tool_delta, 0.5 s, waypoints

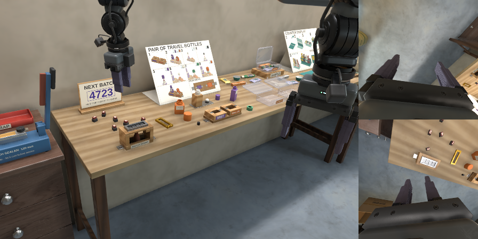R -170 351 875, 5 100 8, 42 -9 90, 35. L 288 291 490, -1 100 0, -85 0 52, 94. Base. Camera 620, 2 47 88, 100 -5 0

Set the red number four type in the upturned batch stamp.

R556564588492503585500 B500500500
